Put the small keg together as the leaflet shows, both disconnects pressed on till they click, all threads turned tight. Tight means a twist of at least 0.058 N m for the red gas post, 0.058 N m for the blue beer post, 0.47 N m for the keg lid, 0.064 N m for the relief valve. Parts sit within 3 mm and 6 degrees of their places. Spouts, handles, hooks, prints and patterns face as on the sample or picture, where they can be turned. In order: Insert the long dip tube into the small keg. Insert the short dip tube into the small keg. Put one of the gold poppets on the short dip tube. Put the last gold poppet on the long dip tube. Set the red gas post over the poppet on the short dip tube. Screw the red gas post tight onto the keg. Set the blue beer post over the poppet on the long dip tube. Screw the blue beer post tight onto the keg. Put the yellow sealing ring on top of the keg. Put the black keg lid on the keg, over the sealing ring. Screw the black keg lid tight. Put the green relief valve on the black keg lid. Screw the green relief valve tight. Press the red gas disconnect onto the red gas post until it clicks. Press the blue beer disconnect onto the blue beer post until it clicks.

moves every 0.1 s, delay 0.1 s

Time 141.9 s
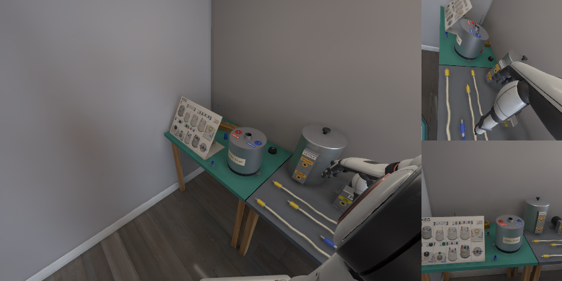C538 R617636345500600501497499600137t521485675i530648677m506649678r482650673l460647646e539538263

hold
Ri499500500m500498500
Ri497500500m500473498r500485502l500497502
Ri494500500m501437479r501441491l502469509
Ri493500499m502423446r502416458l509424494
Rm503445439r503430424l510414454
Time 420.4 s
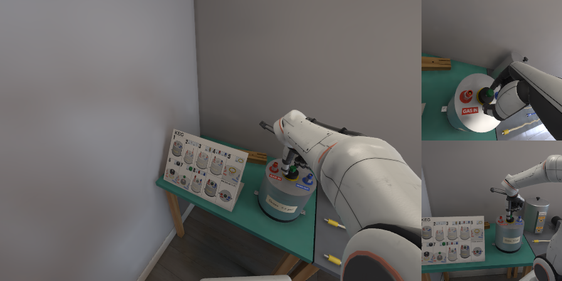C538 R581633371500600501585499553027t522535676i521605679m509562606r486557594l470555585e534539252

Rt500499500i501489499
Ri501488499
R499501496i501487498
R502501487i501486498
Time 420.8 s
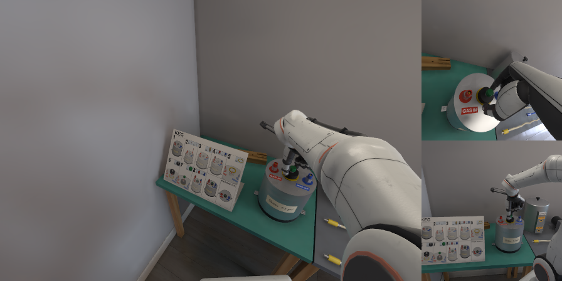C538 R582633371500600501585499553027t521535676i521604679m509562605r486557594l470555585e534539252

R507501483i501485497
R518500502i502485497
R526500524
R517501527i500505501
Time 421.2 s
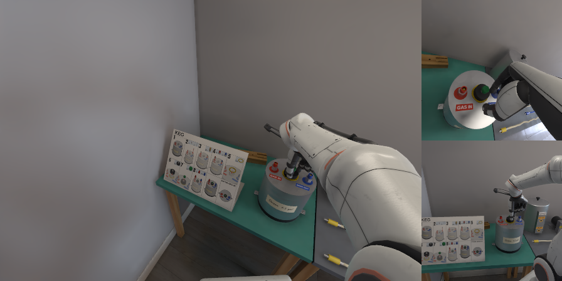C538 R587633370500600501585500553020t521535676i522589676m509562605r486557594l470555585e535538256

R502500521i499508502
R494498521t502503500i499508502
R490499520t505507500
R480499499t506511499
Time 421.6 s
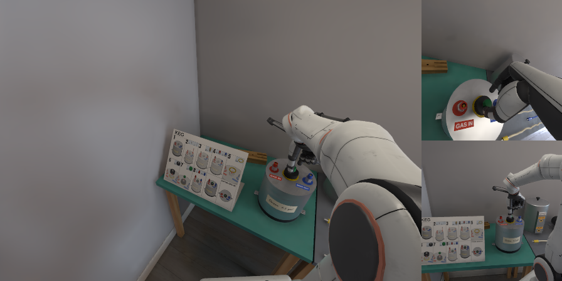C538 R588633380499600500585500553031t519528677i522597678m509562606r486557594l470555585e537538264

R474499475
R483498471t500501500
R498499480t499498500
R504501489
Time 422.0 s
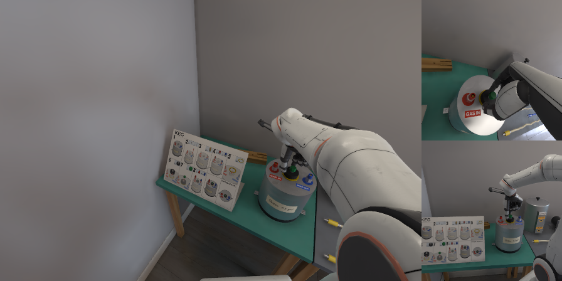C538 R581633373501600502585499553024t523537676i522601679m509562606r486557594l470555585e535538254

Ri499493499
Ri499491498
R499501497i500490498
R501501499i500489498
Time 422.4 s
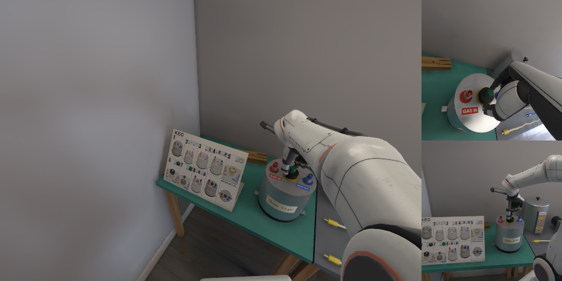C538 R581633371500600501585499553028t522535676i521604679m509562606r486557594l470555585e534539252

R508501504i501488498
R514501508i501488498
R511500507i500491499
Ri500500501
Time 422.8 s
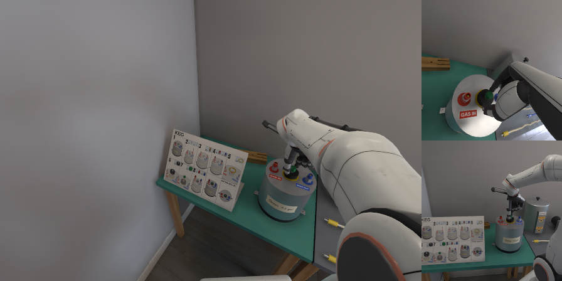C538 R585633374500600501585500553022t522535676i522593677m509562605r486557594l470555585e535538257

Ri499505501
Ri500506501
Rt500502500i500498500
Rt500504500i500496500
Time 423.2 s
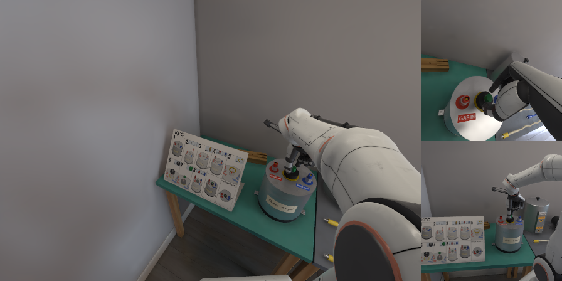C538 R586633374500600501585500553024t522535676i522597678m509562606r486557594l470555585e535538257

Rt500504500
Rt500504500i500496500
Rt499503500i500496500
Rt499503500i500496500
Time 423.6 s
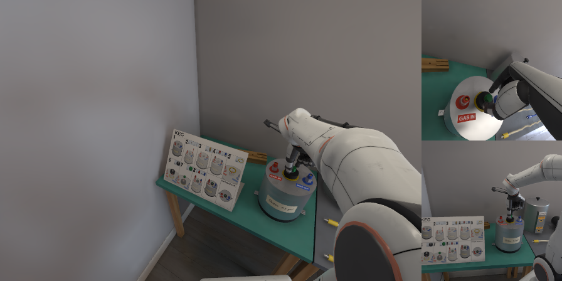C538 R586633374500600501585500553016t522539676i522591678m509562606r486557594l470555585e535538257

Rt499503500i500495500
Rt500504500i500495500
Ri500495500
Rt500499500i500499500
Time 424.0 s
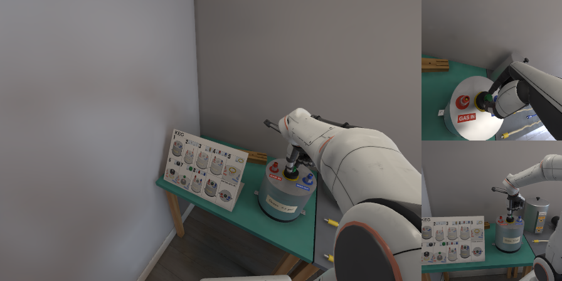C538 R586633374500600501585500553010t521543677i522586678m509562606r486557594l470555585e535538257

Rt501506499i501493498m500500498r500500498l500500499
Rt501513497i502487496m500499495r500500496l501500496
R500500499t502517495i503483494r500500496
Rm500500495r500500496l501501496
Rt502517495i503483494m500500495r500500496l501501496
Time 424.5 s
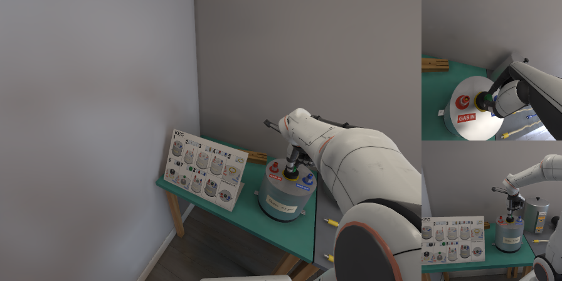C538 R586633374500600501585500553008t521544676i523584678m509562601r486557590l470556581e535538257

Rr500500496
Rm500500496r500501496l500501497
Rm500500496r500501496l500501497
hold
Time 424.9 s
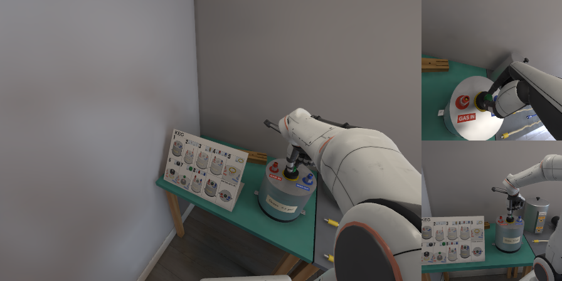C538 R586633374500600501585500553008t522544676i523584678m509562595r486557585l470557576e535538257

Rm500500496r500501496l500501497
R499499499
Rm500501497r499502498l500501498
hold
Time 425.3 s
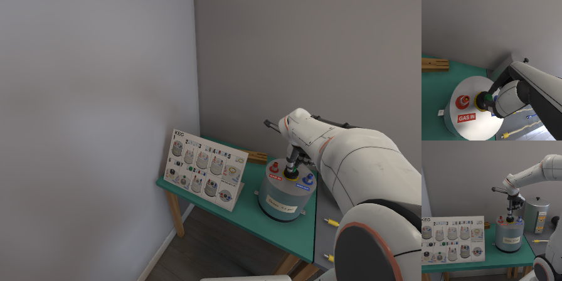C538 R586633374500600501585500553008t522545676i523584678m510563590r486559581l469559573e535538256

Rm500502498r499502499l500501499
hold
R499499499500507500500r500502499
R499499499500517500500
R499499499500524500500
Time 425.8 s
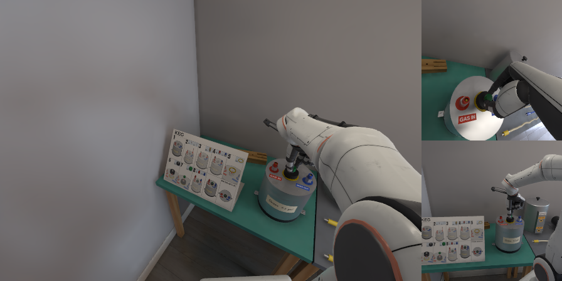C538 R585633374500600501590499543009t520545676i523585678m510564589r486561580l469559572e536538258

R499500499500527500500
R500499499500527500500
R500499499499527500500
R499499499499527500500
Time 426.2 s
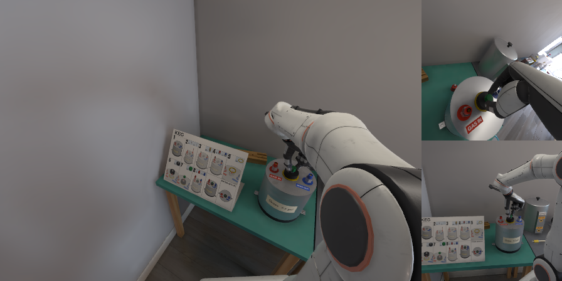C538 R586633374500600502600500509008t517545676i523584678m510564589r486561580l469559572e537538266

R499499499499527500500t509516496
R500499499500500500500
hold
Rt512517496
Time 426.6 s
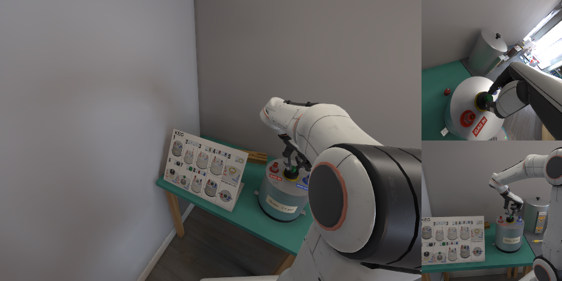C538 R586633374501600502600499494008t517545676i523584678m510564589r486561580l469559572e538539272

hold
hold
R500500500
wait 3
Rt511517495
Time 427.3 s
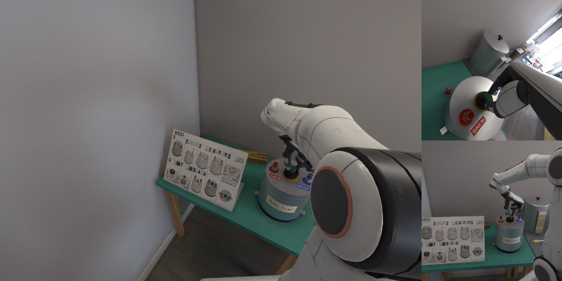C538 R586633373501600502600499494008t518545676i523584678m510564589r486561580l469559572e538539272

Rt506509498i500491498
Rt500501500i500499500
Rt500499500i500501500
R500500500t500498500i500501500
Rt501498500i500502500
Rt501498500
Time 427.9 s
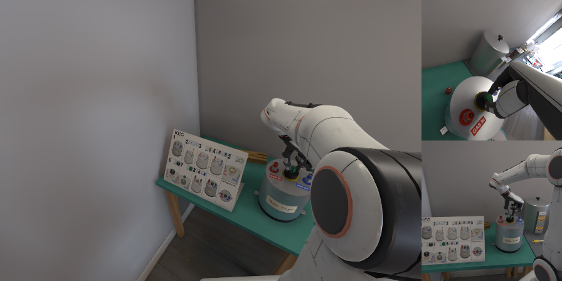C538 R586633374501600502600499494012t517543676i523587678m510564589r486561580l469559572e538539272

Rt502493500i500510499m500500503r500498503l500499502
Rt503491500i499512499m500498509r500499505l500499505
Rt503493500i499510500m500499506r500496507l501498505
Rm499498511r500498508l501497508
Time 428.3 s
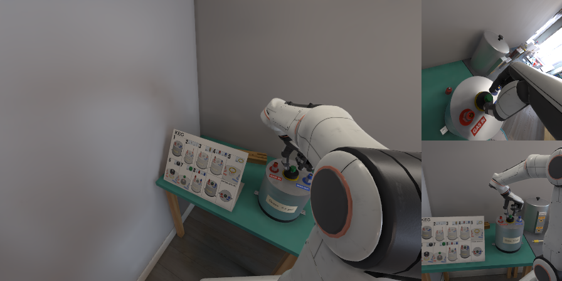C538 R586633374501600502600499494024t519535676i522597677m510563595r486559584l469558576e538539272

R500492499500498500500m499500508r500499507l501498506
R500479500500494500500m499499507r500500506l501499505
R500467500501489500500m500500503r500500503
R500462500501485500500r500500502l501500502
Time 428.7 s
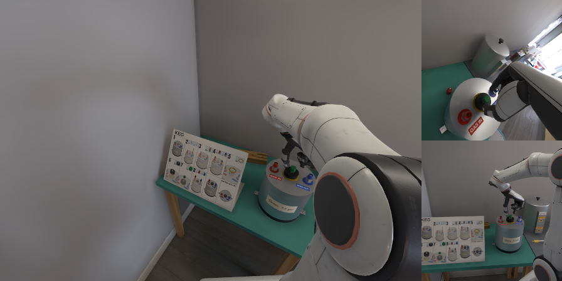C538 R586625374501600502600499503026t521533676i522600678m509561604r486557593l470556583e537538267

R500461499500482500500
R500460499500481500500l500500501
R500460499501481501500
R501461499501481501500
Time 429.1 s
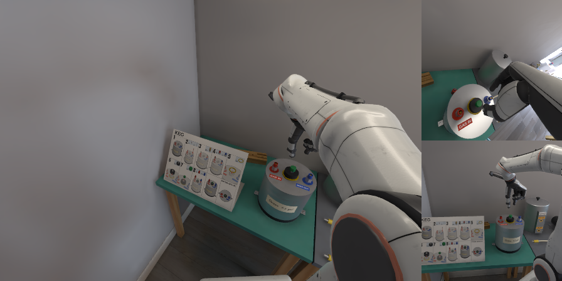C538 R585608374500600503595499531026t521533676i522600678m509561605r486557594l470556585e536538256

R501462500501481501500
R501461500501481500500
R502463503501482500500
R504465510501481501500
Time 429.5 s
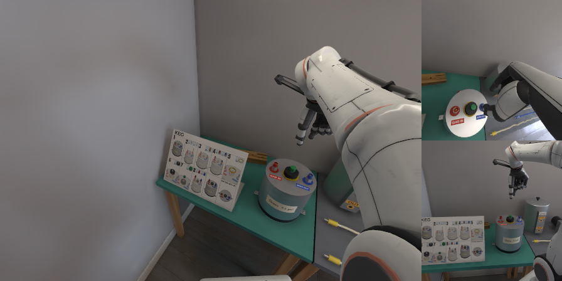C538 R586592375499600503582499557026t521533676i522600678m509561605r486557594l470556585e534539252

R507471519501481501500
R510481527501482501500
R511490533500481501500
R512497536501481501500
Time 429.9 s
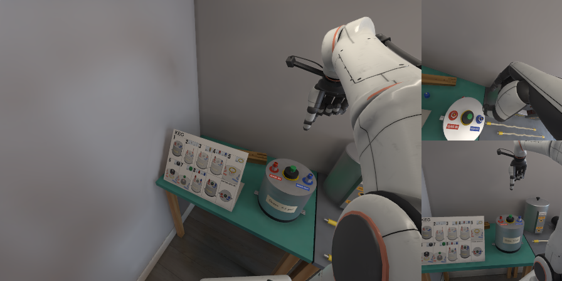C538 R589582385497600502562500578026t521533676i522600678m509561605r486557594l470556585e537538262

R513501537501481501500
R513502536501482501500
R512506535502482501500
R511513533502481501500
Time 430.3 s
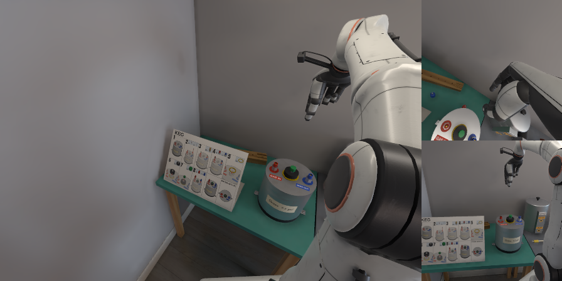C538 R594582401496600501538501593026t521533676i522600678m509561605r486557594l470556585e545540278

R509523526501481501500
R506532517501481501500
R503537508502482501500
R500539502501482502500
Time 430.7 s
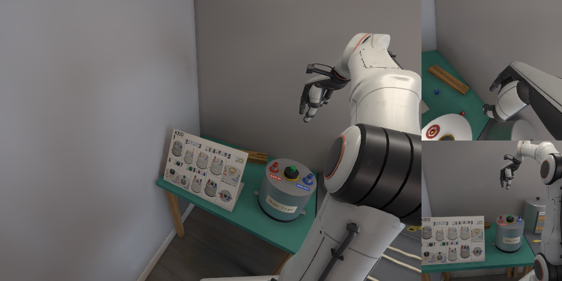C538 R597594410495600500509500600026t521533676i522600678m509561605r486557594l470556585e552544287

R500540499501481502500
R499540499500481501500
R500540499500481501500
R499539499500481501500
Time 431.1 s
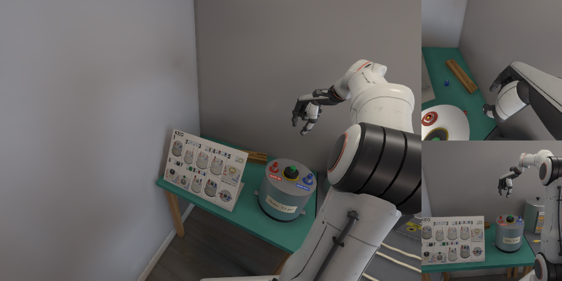C538 R597612410494600499480500598026t521533676i522600678m509561605r486557594l470556585e557547293

R500538498500482501500
R499538498500482502500
R499539499500481501500
R499538500500481501500
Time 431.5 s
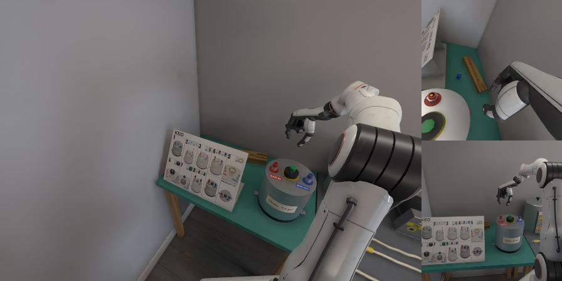C538 R597629410494600497453500588026t521533676i522600678m509561605r486557594l470556585e564553300

R499537499499481501500
R500538498499481501500
R500537499500482501500
R500538499500482501500
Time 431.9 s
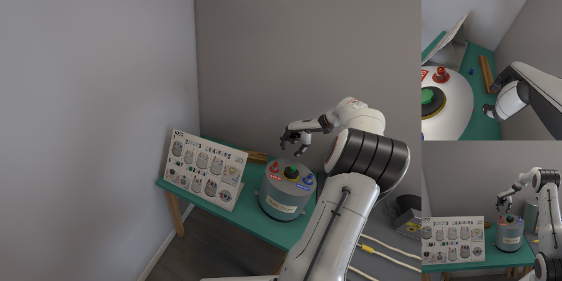C538 R597644410494600495432500574026t521533676i522600678m509561605r486557594l470556585e569560308

R499538499499481500500
R499538499499481500500
R499537499499481501500
R499537499499481501500
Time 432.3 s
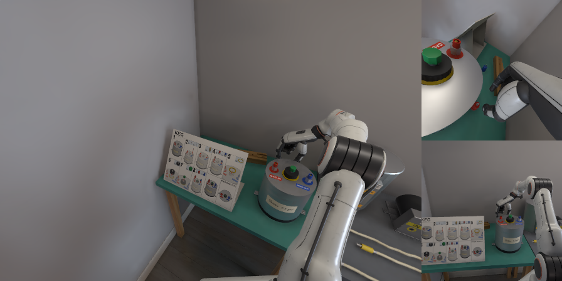C538 R597663410495600492412500548026t521533676i522600678m509561605r486557594l470556585e577575320

R498535500500483500500
R498529499500487500500
R499519499499491500500
R500509499
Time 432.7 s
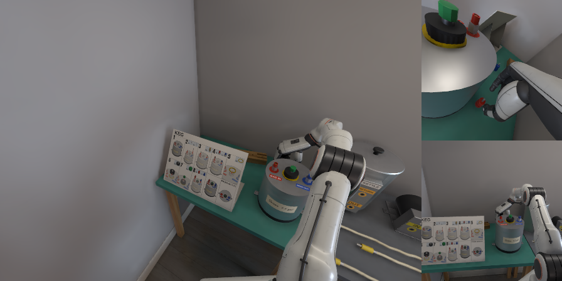C538 R597676410497600491404500528026t521533676i522600678m509561605r486557594l470556585e579587327

hold
hold
hold
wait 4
R498508498
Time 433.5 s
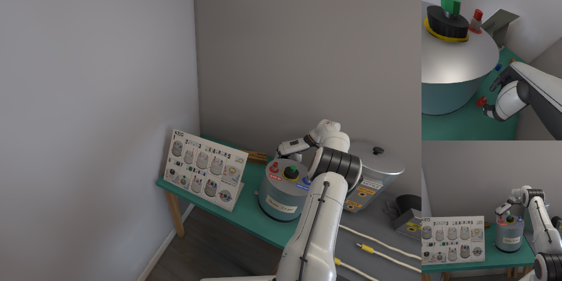C538 R597676410497599490404500528026t521533676i522600678m509561605r486557594l470556585e579587327

R497517497
R496522498
R498521498501500500500
R499518498
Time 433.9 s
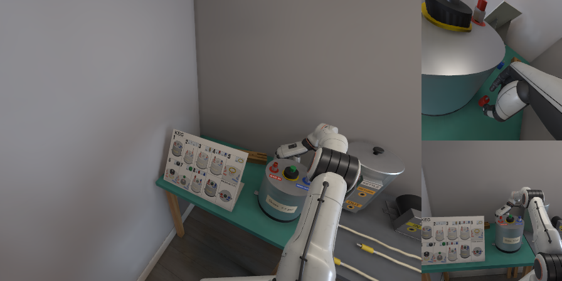C538 R596684409497599490404500528026t521533676i522600678m509561605r486557594l470556585e580589328

R499513499
R499506499
hold
R500498499
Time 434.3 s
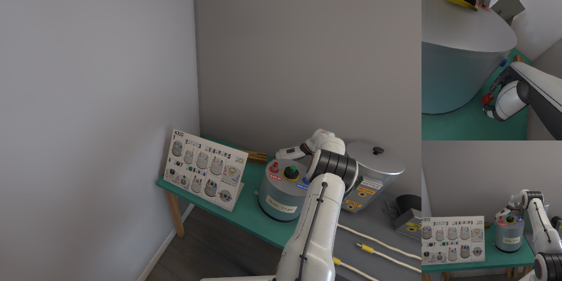C538 R596689409497600491404500528026t521533676i522600678m509561605r486557594l470556585e580591328

hold
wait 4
Rt501504501i500495500
hold
Rt500504500i499495500
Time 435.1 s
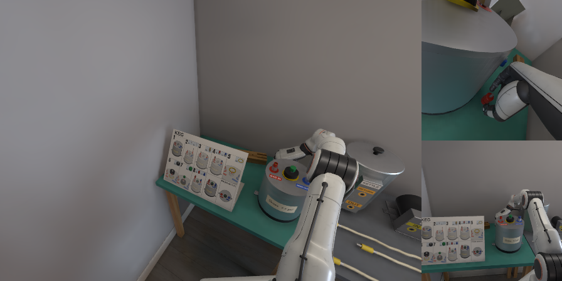C538 R596689409497600491404500528023t521535677i522597678m509561605r486557594l470556585e580591329

Rt500505500i499495500
Rt500505500i500495500
Rt500504500i500494500
Rt500505500i500494500
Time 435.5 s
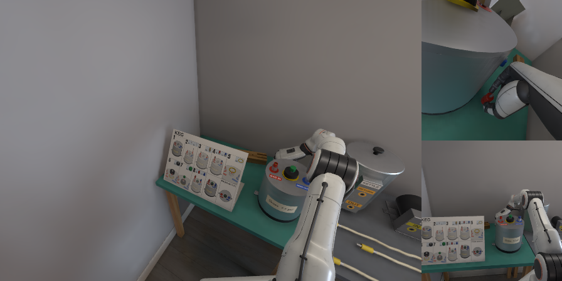C538 R596689409497600491404500528015t521541677i522592678m509561605r486557594l470556585e580591329

Rt500505500i500494500
Rt500505500i501494500
Rt500504498i501494498
Rt501513496i502486495m500500496r500500496l501500497
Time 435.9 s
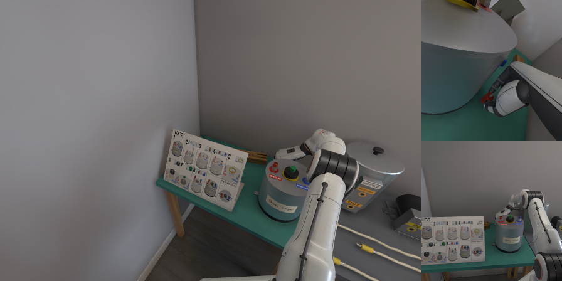C538 R596689409497600491404500528010t521544677i522587679m509562605r486557594l470556585e580591329

Rt502521493i503479492l501501496
Rt502523493i503479493m500500495r500500496
Rt502523493m500500495r500500496l501501496
Rr500500496
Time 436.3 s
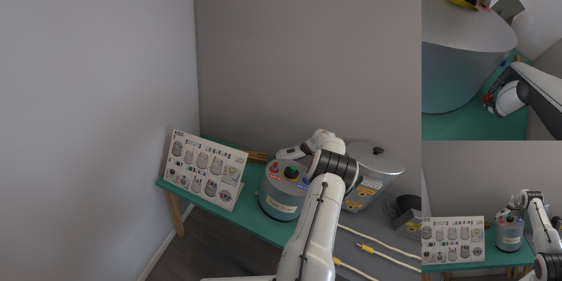C538 R596689409497600491404500528009t521544676i522585678m509562601r486557590l470556581e580591329

Rm500500496r500501496l500501497
Ri504479492m500500496r500501496l500501497
R499491499
R499477499t503523493m500500496r499501496l500501497
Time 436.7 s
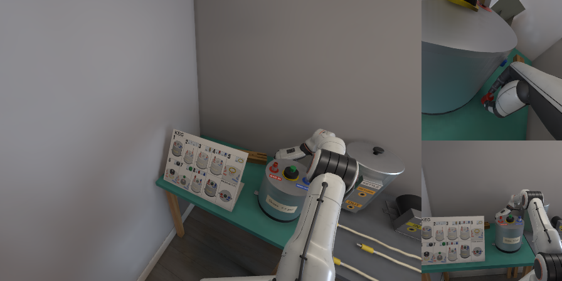C538 R596689409497600491404500528009t521544676i522585678m509562595r486558584l470558576e580590328

R500461500500499500500i503479493m500500496r499501496l500501497
R500452500
R499446500m500501497r500502498l500501498
R499445499500499500500
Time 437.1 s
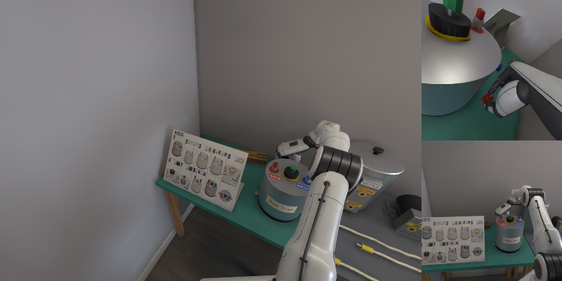C538 R596672409497600491404500527009t521545676i523586678m509562591r486559580l469559573e578583325

R499444499
R500445499
R500444500
R499444499
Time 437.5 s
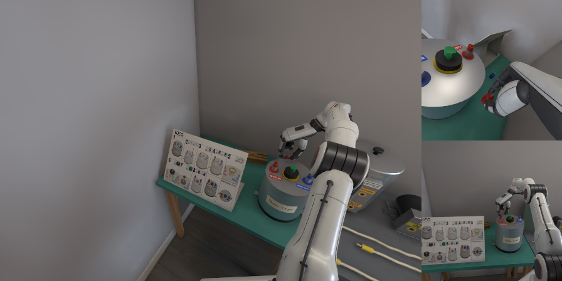C538 R597647409497600492403500526009t521545676i523586678m509563589r486560580l469560572e577579323

R496446497499499501500
R492448492
R487459487
R481475481499499500500
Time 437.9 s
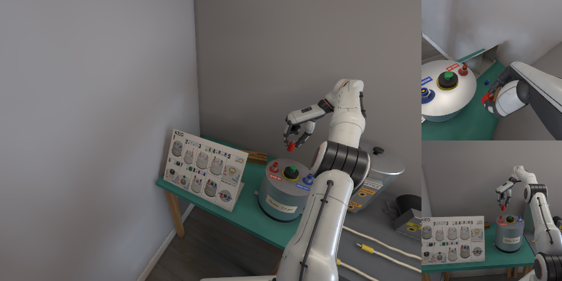C538 R594625407497600492403499525009t521545676i523586678m509563589r486560580l469560572e575576321

R477488477
R474492474
R470495469
R467498466
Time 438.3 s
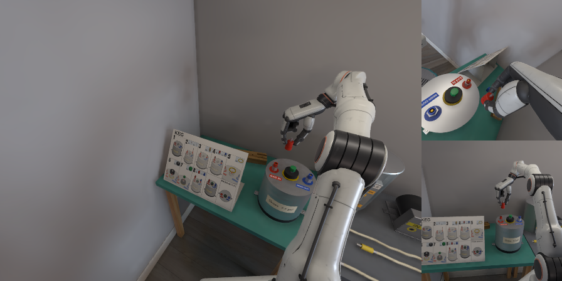C538 R585619397497600492403499525009t521545676i523586678m509563589r486560580l469560572e566559309

R466500465500499501500
R469502469
R479509479
R490515489
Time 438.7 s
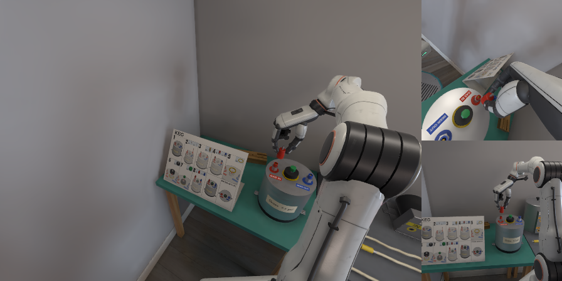C538 R571621384497600492403499524009t521545676i523586678m509563589r486560580l469560572e556548296

R497512496t504522493m500501500r499501499
hold
hold
hold
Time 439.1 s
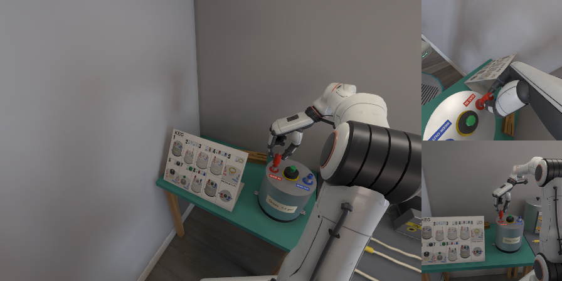C538 R569625382497600492403499524009t522545676i523586678m509564589r485561579l469560572e556548296

hold
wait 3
R500500499499500500500
R500502500
R501503500
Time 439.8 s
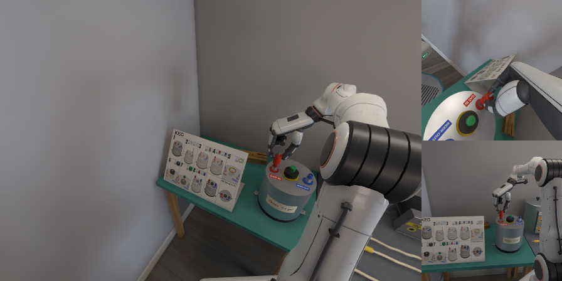C538 R570625382496599491403499524009t522545676i523586678m509564589r485561579l469560572e556548297

R501503500
R500503499
R499504499
R499504499
